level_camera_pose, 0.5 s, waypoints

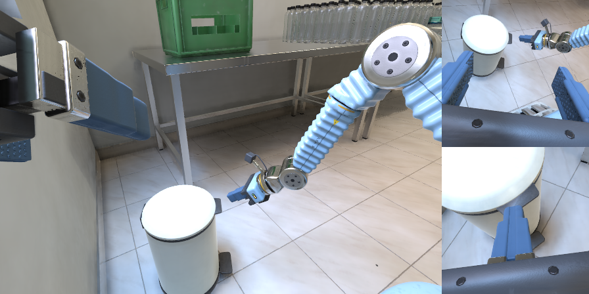R 19 478 551, -72 62 32, 41 1 91, 0. L -117 65 154, 11 56 82, 99 -16 -2, 94. Camera 894, -2 47 88, 100 4 0
R505620388428562532541501591000 L471516288511556582599484498094

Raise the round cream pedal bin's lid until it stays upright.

R504629389428562533542500591000 L471516289511556582599484498094
